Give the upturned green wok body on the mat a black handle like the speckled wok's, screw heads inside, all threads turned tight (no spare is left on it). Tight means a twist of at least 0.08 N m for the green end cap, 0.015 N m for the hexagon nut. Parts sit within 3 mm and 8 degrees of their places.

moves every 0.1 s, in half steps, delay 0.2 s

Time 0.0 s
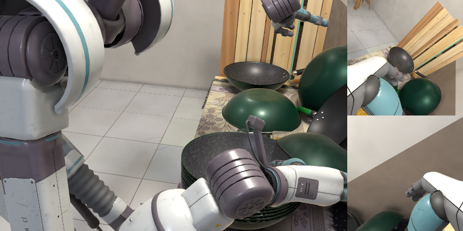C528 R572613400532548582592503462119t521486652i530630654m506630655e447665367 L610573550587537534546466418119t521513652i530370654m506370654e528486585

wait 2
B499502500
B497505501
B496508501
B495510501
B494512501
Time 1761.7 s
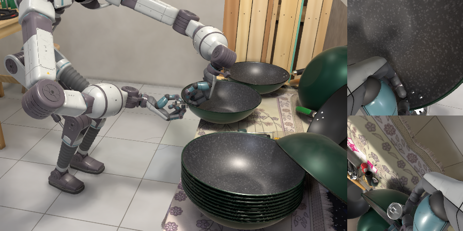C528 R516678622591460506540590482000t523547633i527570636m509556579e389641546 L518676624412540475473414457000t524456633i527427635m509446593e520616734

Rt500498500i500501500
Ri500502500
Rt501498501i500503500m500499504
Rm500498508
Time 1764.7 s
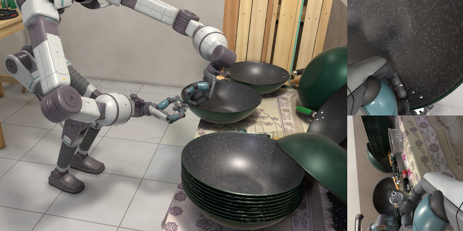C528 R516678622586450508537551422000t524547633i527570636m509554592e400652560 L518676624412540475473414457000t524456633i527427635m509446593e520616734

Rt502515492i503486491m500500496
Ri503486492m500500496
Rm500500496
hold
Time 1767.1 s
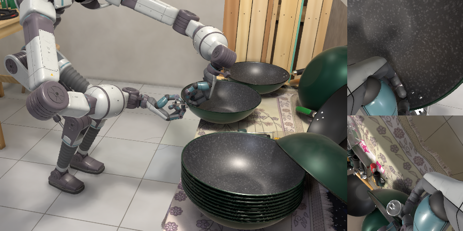C528 R516678623591458506541586469000t522547634i528569636m509556579e391643548 L518676624412540475473414457000t524456633i527427635m509446593e520616734

R500498500522488508500
R500498500515492505500
hold
R500500500
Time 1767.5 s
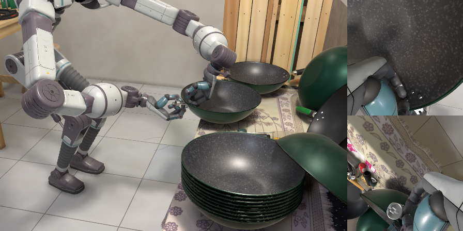C528 R516678623592461507539591488000t522547633i528569636m509556579e388639545 L518676624412540475473414457000t524456633i527427635m509446593e520616734

hold
hold
Rt503507497i501493496
Rt500500499i500499500
Rt500499500i500501500
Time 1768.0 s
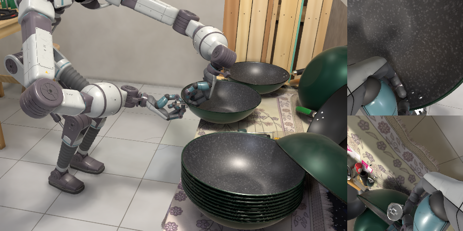C528 R516678623592462507539591489000t522547633i528569636m509556579e388639545 L518676624412540475473414457000t524456633i527427635m509446593e520616734

hold
Rt500498500i500502500
Ri500502500
Rt500495500i499505500m500500501
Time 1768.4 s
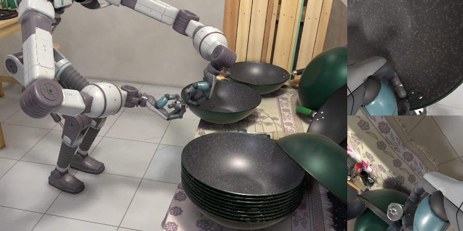C528 R516678623592462507539591489000t522547633i528570636m509556579e388639545 L518676624412540475473414457000t524456633i527427635m509446593e520616734

Rt501497500i499504499m500499506
Ri499502499m500500507
Rt502499500m500500507
R496502499t501500500m500500507
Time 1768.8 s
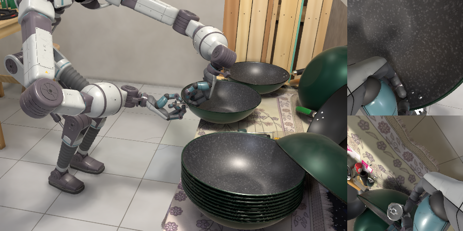C528 R516678623592462507539591489002t523543633i527574636m509555584e388639545 L518676624412540475473414457000t524456633i527427635m509446593e520616734

R487506496m500499506
R480512494502498502500m500500503
R476516495509496502500m500500502e477490488
R473518495515492503500m500500502e475488487
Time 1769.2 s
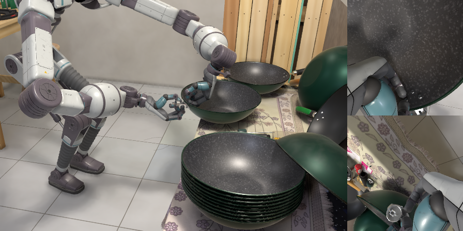C528 R513680622592462507538592491002t524543633i527574635m509555591e386639544 L518676624412540475473414457000t524456633i527427635m509446593e520616734

R472518493517492505500
R482514489515486503500
R497504484513476502500
R506500478509470502500
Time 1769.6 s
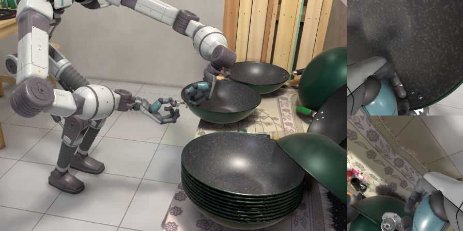C528 R508683621593463509537593503002t524543633i527574635m509555593e380636541 L518676624412540475473414457000t524456633i527427635m509446593e520616734

R507498476509466502500
R508498478509466502500
R508498480508470500500
R506500480506472501500e462508504
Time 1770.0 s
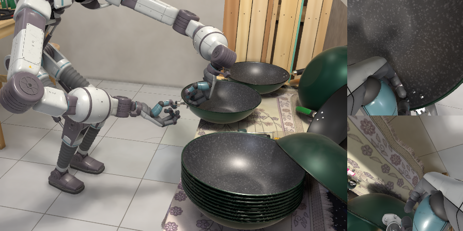C528 R509682617589463527533592518001t524543633i527574635m509555593e373629536 L518676624412540475473414457000t524456633i527427635m509446593e520616734

R506504480502478502500t501499500e491488494
R507502482502484502500e523462481
R508500488502486502500
R506500489502486502500e544448477
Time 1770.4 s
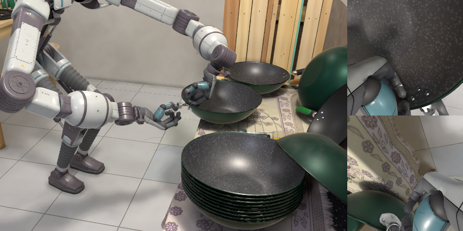C528 R510682615583461540530592527002t524542633i527574635m509555593e371627535 L518676624412540475473414457000t524456633i527427635m509446593e519616734

R506498489504484501500e549444478
R507498486506482501500e559436480
R509498486506480501500e566432483
R510496488507478503500e563438487
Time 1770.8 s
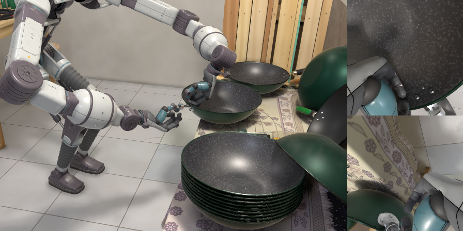C528 R511682612577460549525590535002t524542633i527574635m509555593e381615530 L518676624412540475473414457000t524456633i527427635m509446593e520616734

R514490497511482506500
R518484507516488509500
R518482511518490511500
R518482509516490509500t501500501
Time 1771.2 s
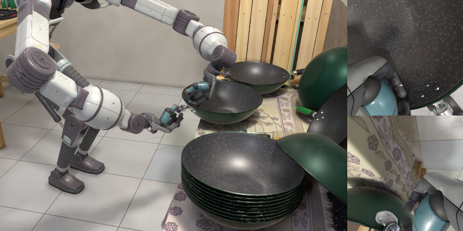C528 R513681612574459554517588544002t524542633i527574635m509555593e392605529 L518676624412540475473414457000t524456633i527427635m509446593e520616734

R518484507
R515488505
R507494505
hold
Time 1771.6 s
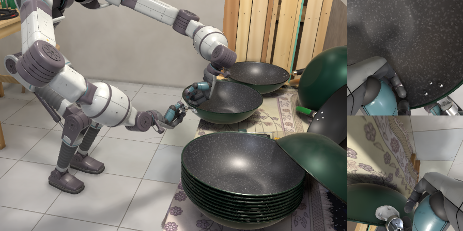C528 R517677614573458554512585551002t525542634i527574635m509555593e399601529 L518676624412540475473414457000t524456633i527427635m509446593e520616734

Rt500500499
Rt499500499
hold
hold
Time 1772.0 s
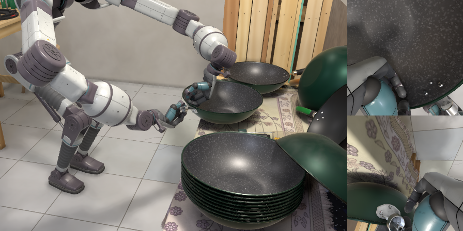C528 R517677614573458554512585551002t525542633i527574635m509555593e399601529 L518676624412540475473414457000t524456633i527427635m509446593e520616734

hold
R484508493
R469516486
R462520483
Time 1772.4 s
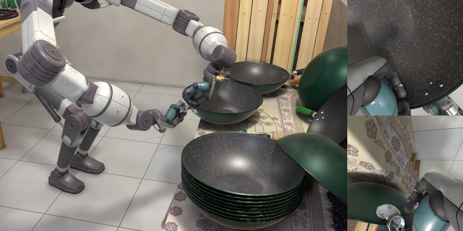C528 R516678614573458554512585551002t524542633i527574635m509555593e398601529 L518676624412540475473414457000t524456633i527427635m509446593e520616734

R468516482502498500500
R489510478502492500500
R513504473502486502500
R527500472503482504500
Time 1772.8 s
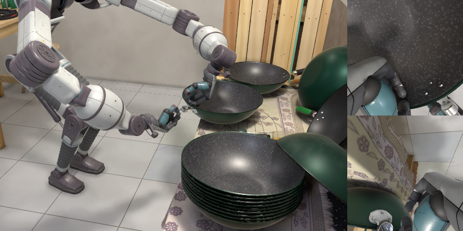C528 R510681609572457555510585552002t524542633i527574635m509555593e395601528 L518676624412540475473414457000t524456633i527427635m509446593e520616734

R529500470503480504500
R527498470504480501500
R529498472504480501500
R529498472502480502500t501500501
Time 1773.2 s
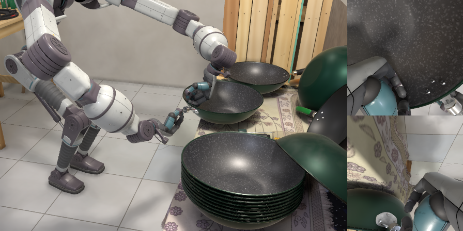C528 R514681603564457564501583555001t524543633i527574635m509555593e406595530 L518676624412540475473414457000t524456633i527427635m509446593e520616734

R530496476502482502500
R527492491502488502500 Li500499501
R522490508t501499501
R518488519
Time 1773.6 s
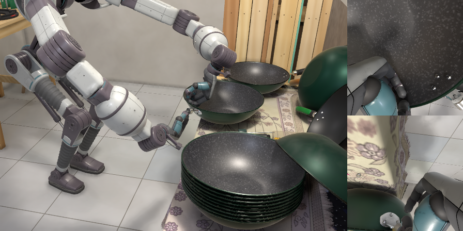C528 R520681599556456570493582557000t524544633i527574635m509555593e416594534 L518676624412540475473414457000t524456633i527428634m509446593e520616734

R521484522t500498502 Li499498502
R520480520
R519476515t499498502 Li499497503
R512482510t499498501
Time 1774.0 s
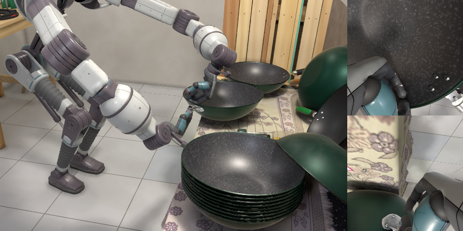C528 R523679601556456570493582557001t525543633i527574635m509555593e418593535 L519675624412540475473414457000t524456633i527429634m509446593e520616734

hold
Rt499498501 Li499497502
Li499497502
R503496505
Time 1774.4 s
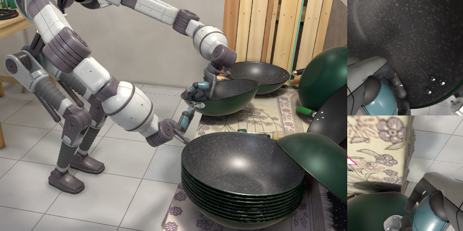C528 R524677602556456570493582557001t525543633i527574635m509555593e419592535 L518676624412540475473414457000t524456633i527428635m509446593e520616734

hold
Li499496502
R501500504496502501500
R502504502494504501500 Li499496503
R502504500494504499500t499498500
R502504500494504499500
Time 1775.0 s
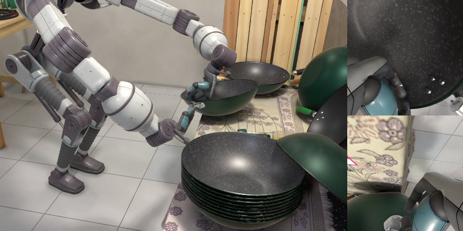C528 R524678602557457570493583556002t524542634i527574635m509555593e418592535 L518676624412540475473414457000t524456633i527427635m509446593e520616734

R502506498492504502500
R502506498492504502500
R502504500492504502500
R502504500494504501500t499497502 Li499496502
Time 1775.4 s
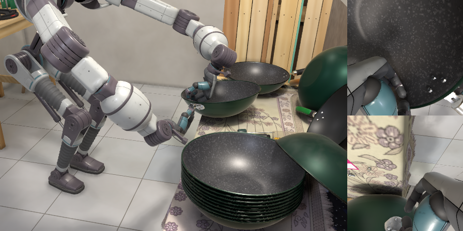C528 R524679600559461570494585552001t524543632i527574635m509555593e417591534 L519675624412540475473414457000t524456633i527427636m509446593e520616734

R502504500494504501500
R502506500492504502500
R498506498492504502500 Li500499500
R495508497494504501500t501501500 Li500501499
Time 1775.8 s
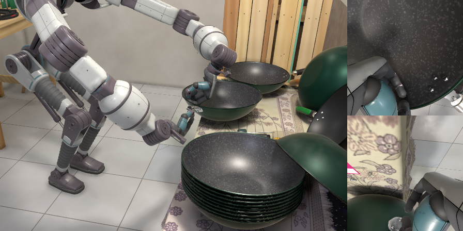C528 R524681600562465570495587548004t523540634i527574635m509555593e416590533 L518676624412540475473414457001t524456633i526425637m509446593e520616734

R495510495494504501500t501502499 Li500502499
R495508497494504501500
R495508497494504501500
R493508497494502501500 Li500501500
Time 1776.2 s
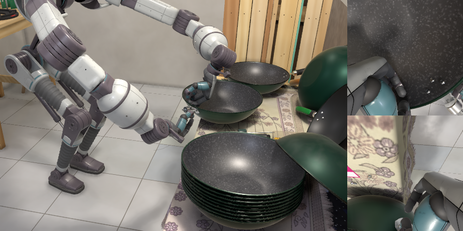C528 R523683599564468570496589545003t524541634i527574635m509555593e414589532 L518676624412540475473414457000t524457633i527426636m509446593e520616734

R493508495494502501500
R495508495494504501500
R495508495494504501500
R493508497496502501500
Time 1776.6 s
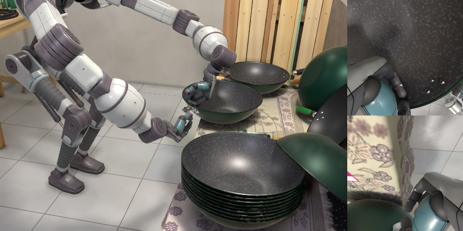C528 R522685598565471570496591541002t524542633i527574635m509555593e413589532 L518676624412540475473414457000t524457633i527427636m509446593e520616734

hold
hold
hold
R507496505 L502500500
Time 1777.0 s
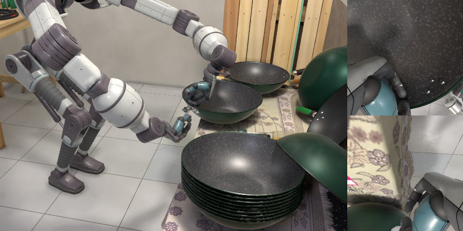C528 R521686598566473570496592539002t524542633i527574635m509555593e412589531 L518676624412540475473414457000t524457633i527427636m509446593e520616734

R512492510 L504500501
R513488516 L504500501
R507490517 L504500501
R501494514
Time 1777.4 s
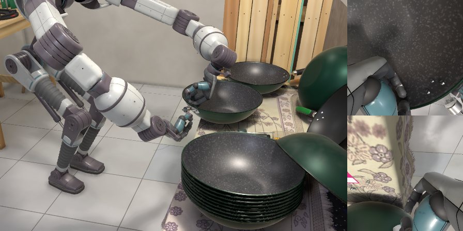C528 R523685599566473570496592539002t524542633i527574635m509555593e414588532 L519676624412540475473414457000t524457633i527427636m509446593e520616734

R496498509
R495500507500504500500 L499500504500502500500
R493500507500506500500 L497500507500504500500
R490500510500508500500 L498500511500508500500
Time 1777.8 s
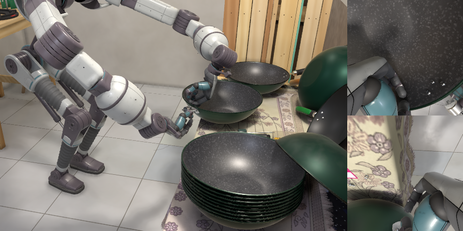C528 R523684602567473569496592539002t524542633i527574635m509555593e413588531 L519676624412540475473414458000t524457633i527427636m509446593e520616734

R487500515500510500500 L496500513500510500500
R485502519500510500500 L497500515500510500500
R485502519498512500500 L497500517500512500500
R485500519500514500500t499501500 L497500517500514500500
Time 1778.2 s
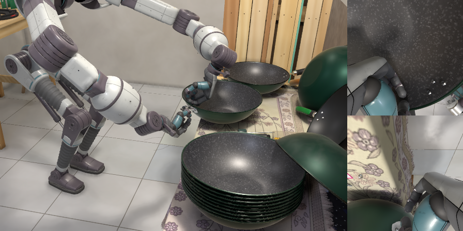C528 R521684605572473565499592539002t525542633i527574635m509555593e408590530 L518676627410540481471413459000t524457633i527427636m509446593e520615734

R484500520500512500500 L497500517500514500500
R484502522500512500500 L497500517500512500500
R486500521500512500500 L499500516500512500500
R488500521500512500500 L499500515500512500500
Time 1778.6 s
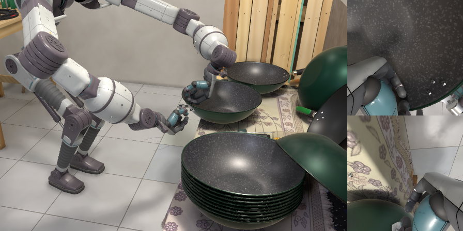C528 R518684609577474558503592539002t524542634i527574635m509555593e400596528 L518676631409540490467413463000t524457633i527427636m509446593e520615735

R489500518500512500500 L499498515500512500500
R489502516500510500500 L500500512500510500500
R491500514500508500500t500501499 L500500510500508500500
R494500509500506500500 L500500508502506500500
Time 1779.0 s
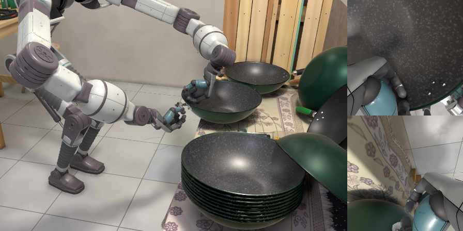C528 R516684613582474550506592538002t524543633i527574635m509555593e391605528 L517676635408540498463413466000t524457633i527427636m509446593e520614735

R497500505500504500500 L499500506
R500500502 L500500502500502500500
R503502495500498500500t499499500
R504500491500496500500
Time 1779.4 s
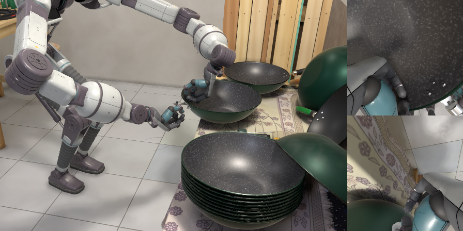C528 R515684613584474548507592538001t524543633i527574635m509555593e388609529 L517676636408540500462414466000t524457633i527427636m509446593e520614735

R506500491500494500500t500499501
R503500495
hold
hold
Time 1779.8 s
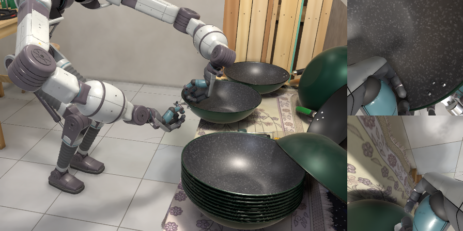C528 R516684612582474551506592538002t524542633i527574635m509555593e392604528 L517676636408540501462414466000t524457633i527427636m509446593e520614735

hold
R502496500505496495500
R504490501509490492500
R506488501508486490500
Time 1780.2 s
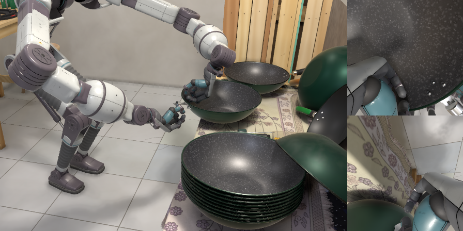C528 R516684612581472552506592540002t524542634i527574635m509555593e392604528 L517676636408540501462414466000t524457633i527427636m509446593e520614735

R504490501508486490500
R502490502508488490500
R504490501508488490500
R505490503508486490500
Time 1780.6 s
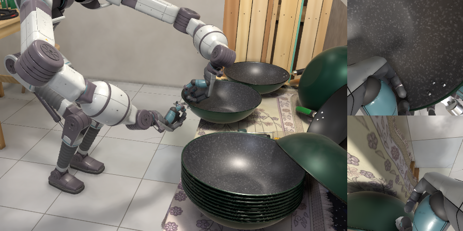C528 R517681612573463557509588546002t524542634i527574635m509555593e398601529 L517676636408540501462414466000t524457633i527427636m509446593e521614735

R505490503509486492500
R507490503509492496500
R507490503508496500500
R502494500505498503500
